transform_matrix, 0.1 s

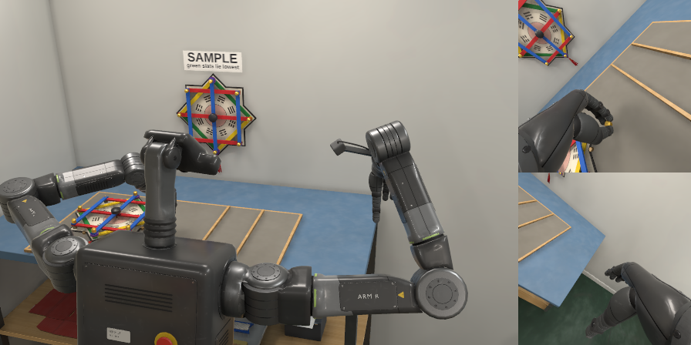R 365 -413 277, 0 0 -100, 100 0 0, 96, tips 15 -12 123, 21 106 124, 4 106 125, -13 107 122, -28 104 102. L 561 226 74, 0 0 -100, -98 19 0, 6, tips 15 -35 125, 24 -55 126, 6 -57 126, -10 -42 59, -21 -40 54. Base. Camera -799 -479 853, 88 26 -39, 28 -96 -3
right matrix: 0.000 1.000 -0.002 0.365 1.000 0.000 0.002 -0.413 0.002 -0.002 -1.000 0.277; gripper: 0.096; thumb: 0.015 -0.012 0.123; index: 0.021 0.106 0.124; middle: 0.004 0.106 0.125; ring: -0.013 0.107 0.122; little: -0.028 0.104 0.102
left matrix: -0.187 -0.982 0.001 0.561 -0.982 0.187 -0.001 0.226 0.001 -0.001 -1.000 0.074; gripper: 0.006; thumb: 0.015 -0.035 0.125; index: 0.024 -0.055 0.126; middle: 0.006 -0.057 0.126; ring: -0.010 -0.042 0.059; little: -0.021 -0.040 0.054
base: 0.000 0.000 0.000

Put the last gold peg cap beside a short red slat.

right matrix: 0.000 1.000 -0.001 0.365 1.000 0.000 0.001 -0.413 0.001 -0.001 -1.000 0.277
left matrix: -0.075 -0.997 -0.001 0.586 -0.997 0.075 -0.001 0.277 0.001 0.001 -1.000 0.074; gripper: 0.000; thumb: 0.017 -0.043 0.123; index: 0.023 -0.050 0.125; middle: 0.006 -0.053 0.124; ring: -0.011 -0.042 0.059
